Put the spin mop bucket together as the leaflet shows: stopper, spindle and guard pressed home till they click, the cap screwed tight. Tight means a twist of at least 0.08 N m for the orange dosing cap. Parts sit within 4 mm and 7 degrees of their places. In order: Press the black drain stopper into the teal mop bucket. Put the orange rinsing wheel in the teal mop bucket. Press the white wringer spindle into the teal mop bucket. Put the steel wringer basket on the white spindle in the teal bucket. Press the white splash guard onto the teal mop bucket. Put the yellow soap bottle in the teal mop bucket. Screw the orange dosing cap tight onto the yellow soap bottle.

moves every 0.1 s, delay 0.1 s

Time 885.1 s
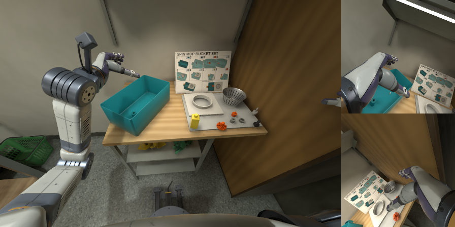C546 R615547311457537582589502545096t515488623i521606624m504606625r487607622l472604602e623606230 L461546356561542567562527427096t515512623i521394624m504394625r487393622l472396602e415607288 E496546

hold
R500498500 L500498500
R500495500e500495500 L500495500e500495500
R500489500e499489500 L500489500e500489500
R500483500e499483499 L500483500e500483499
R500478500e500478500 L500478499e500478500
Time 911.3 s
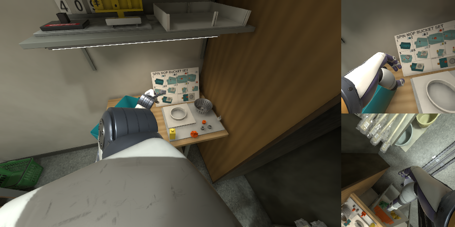C549 R595635187489540591539586467096t515488623i521606624m504606625r487607622l472604602e513619134 L480633398531586540539527412032t515476624i524430625m506430625r490460566l479461560e435624287 E562549

L561504491495501494500
L558507485495502495500e534514507
L553512476495501496500e520508502
L548518468494501497500e509504498
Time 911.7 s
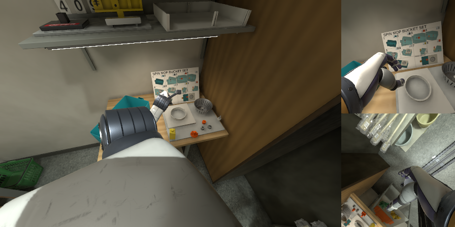C549 R595635187489540591539586467096t515488623i521606624m504606625r487607622l472604602e513619133 L504635393538586534540519410032t515476624i524430625m506430625r490460566l479461560e449631291 E562549

L541523462494501498500e499500496
L535526458494501498500e494498494
L532528456494500499500e492498493
L530528455493500499500e494498496
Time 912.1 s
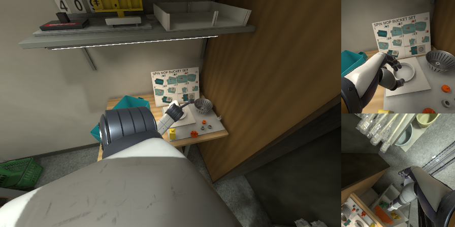C549 R595634187489540591539586467096t515488623i521606624m504606625r487607622l472604602e513619133 L520644378540587528540511409032t515476624i524430625m506430625r490460566l479461560e451632290 E562549

L530527456494501499500e495498500
L528526459494501499500e498499500
L523525465495501499500e503501495
L518525473496500499500e502500499
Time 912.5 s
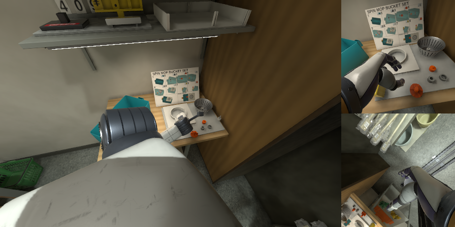C549 R595634187489540591539586467096t515488623i521606624m504606625r487607622l472604602e513619133 L531654361541589521539503408032t515476624i524430625m506430625r490460566l479461560e449631289 E562549

L512524483e498499504
L506522491e496498505
L502516497499501500500e498499501
hold
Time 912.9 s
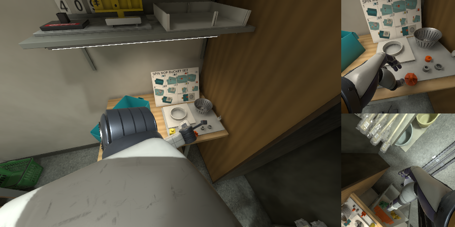C549 R595634187489540591539586467096t515488623i521606624m504606625r487607622l472604602e513619133 L535663355542589519540501408032t515476624i524430625m506430625r490460566l479461560e449631289 E562549

L500502500
hold
hold
L506505503
L513510506
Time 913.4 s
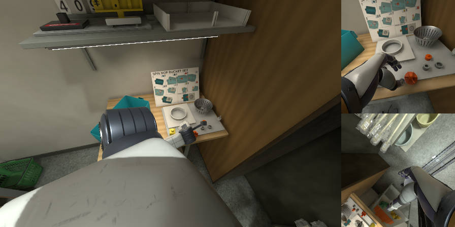C549 R595635187489540591539586467096t515488623i521606624m504606625r487607622l472604602e513619133 L535665355542589518539500408032t515476624i524430625m506430625r490460566l479461560e449631289 E562549

L520515508
L521517508
L517519506
L511519504
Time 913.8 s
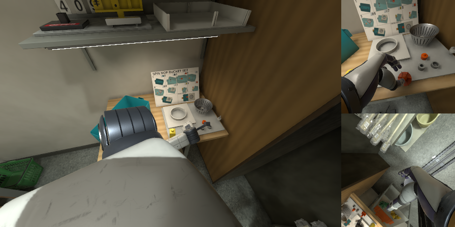C549 R595635187489540591539586467096t515488623i521606624m504606625r487607622l472604602e513619133 L542671357542589518539500408032t515476624i524430625m506430625r490460566l479461560e455633290 E562549

L505517502
L502513501e502500502
L500507500e500500502
Le499500502
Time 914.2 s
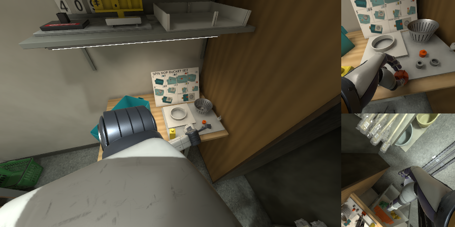C549 R595635187489540591539586467096t515488623i521606624m504606625r487607622l472604602e513619133 L545677358542589518539500408032t515476624i524430625m506430625r490460566l479461560e459634290 E562549

hold
L500500500
hold
Lt500495500i500503500m500505500
hold
Li500503500m500505500
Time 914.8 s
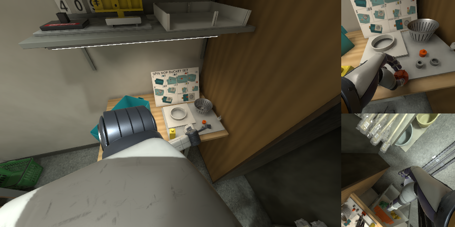C549 R595634187489540591539586467096t515488623i521606624m504606625r487607622l472604602e513619133 L545677358542589518539500408027t515474624i524431625m506433625r490460566l479461560e459634291 E562549

Lt500496500i500503500m500505500
Lt500496500i500503500m500505500
Li500503500m500505500
Lt500496500i500504500m500505500
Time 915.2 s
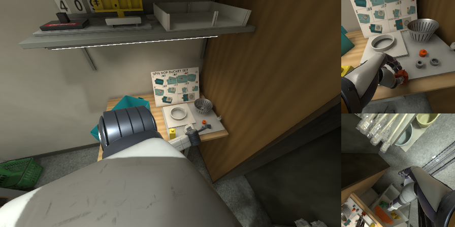C549 R595634187489540591539586467096t515488623i521606624m504606625r487607622l472604602e513619133 L545677358542589518539500408019t515470624i524435625m506438625r490460566l479461560e459634291 E562549

Lt500496500m500505500
L499494500t500501500i500504501m500500499
L498483501i500504500m500499499
L492472506i500505500
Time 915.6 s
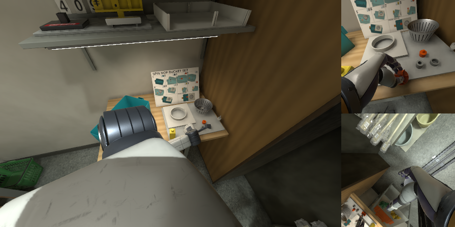C549 R595634187489540591539586467096t515488623i521606624m504606625r487607622l472604602e513619133 L544676358542589518539500408015t515469625i524439626m506441626r490460566l479461560e458634291 E562549

L483467513499499501500i500506500
L471468521499499502500t501495499i500501500m500501500e479491517
L461472527499500503500t501489498i499502499m500503499r500499498l500500498
L455475531499500503500t501491498i499501499r500500497l501500497
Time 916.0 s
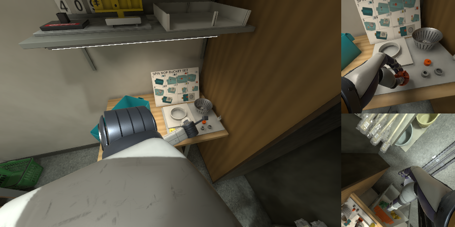C549 R595635187489540591539586467096t515488623i521606624m504606625r487607622l472604602e513619134 L536663364540590517540500408014t515470625i524442626m506441625r490460566l479461560e454632294 E562549

L453477532499500503500i499504498m500503499
L452477531499500503500t501493498i499506498m500504499r500500497l501499497e466480517
L451477529499500503500t501491498r500500497e464477516
L450477527499500503500l500500498
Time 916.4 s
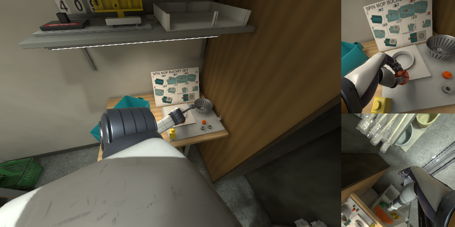C549 R595635187489540591539586467096t515488623i521606624m504606625r487607622l472604602e513619133 L518654376537592516539500408012t515468624i524441626m506441625r490460562l479460556e442626301 E562549

L449477525500500503500r500500497l500500498
L448477522500500503500l500500498
L446477519499500503500e467474498
L446477516499500503500r500499498l500499498e468473496
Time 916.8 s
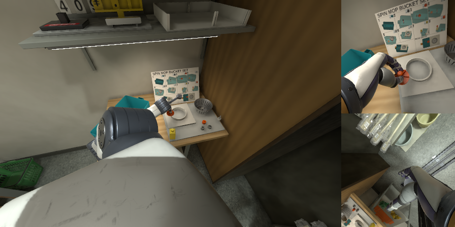C549 R595634187489540591539586467096t515488623i521606624m504606625r487607622l472604602e513619133 L498645386533593515539501408011t515467625i524441626m506441625r490460559l479460553e429616304 E562549

L445477514499499503500e470474492
L445478512500499503500e473476487
L443480510500500503500r499499499l500499499e475476484
L441484507499500503500e482485478
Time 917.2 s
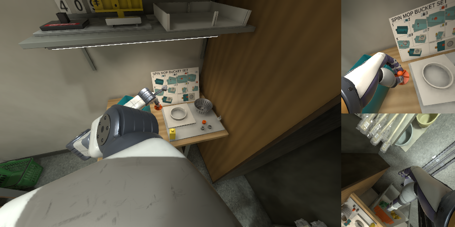C549 R595634187489540591539586467096t515488623i521606624m504606625r487607622l472604602e513619133 L476637391530594514539502408011t515467625i524441626m506441625r490459557l478459552e417606301 E562549

L441487503499500503500t502490497i499506498m499504498r499499499e491495475
L441491500499499504500t502489497i498507498m499505498r500498499e499505472
L441495497499500504500t502488496i498507497m500506497e503509472
L442498495499500504500t502487496i498508497e503507475
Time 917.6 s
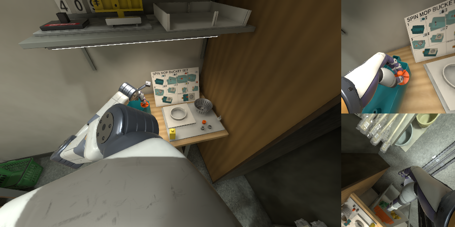C549 R595634187489540591539586467096t515488623i521606624m504606625r487607622l472604602e513619133 L453632392525596513539502408011t515467624i524441626m506442625r490457556l478458551e412603292 E562549

L446499494499500504500e499501479
L453502495e503505484
L462508496500500503500e505507487
L475514497e505506490
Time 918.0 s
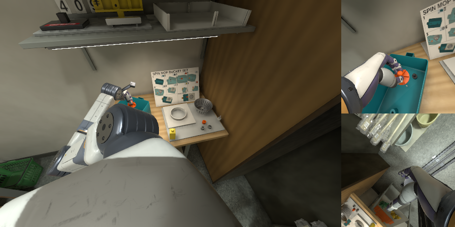C549 R595634187489540591539586467096t515488623i521606624m504606625r487607622l472604602e513619134 L433632390522597512539503408011t515467624i524442625m507442625r490457556l478458551e413604283 E562549

L487517498
L496514499t501491498i499505499m499503499
hold
L500502500
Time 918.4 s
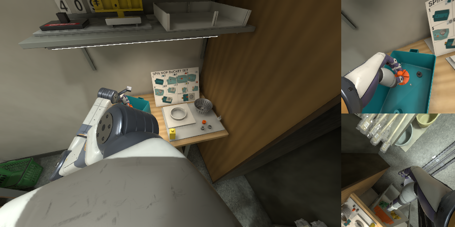C549 R595634187489540591539586467096t515488623i521606624m504606625r487607622l472604602e513619133 L428638389520597512539503408011t515468625i524441626m506442625r490457556l478458551e414607280 E562549

Li499506498
hold
L500500500
L499503500500500497500
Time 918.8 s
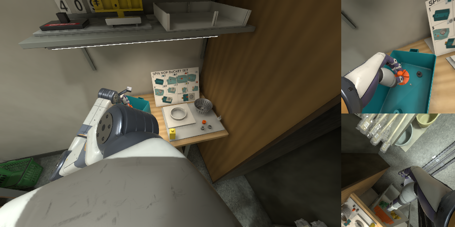C549 R595634187489540591539586467096t515488623i521606624m504606625r487607622l472604602e513619133 L427638389520597512539503408011t515468625i524441626m506442625r490457556l478458551e414607280 E562549

L498507499501500493500
L497514499502500490500
L497521499503500489500
L498534500502500492500
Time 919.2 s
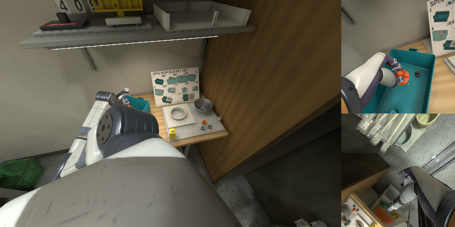C549 R595634187489540591539586467096t515488623i521606624m504606625r487607622l472604602e513619133 L427641389529595513539501408011t515468625i524441626m506442625r490457556l478458551e415608279 E562549

L499545499
L500548500t500490497m500504498
L500546500t501489497i499506498
L500538500t501490497
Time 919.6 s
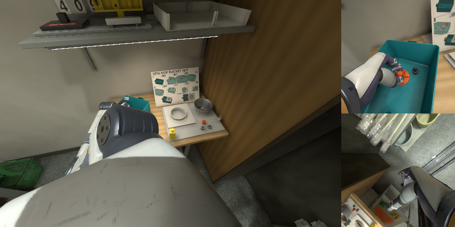C549 R595634187489540591539586467096t515488623i521606624m504606625r487607622l472604602e513619133 L427658389534593514539500408011t514467625i524441626m506442625r490457556l478458551e420613277 E562549

L500531499t501489497
L500523499t501490497
L500517500t501491497
L500509500
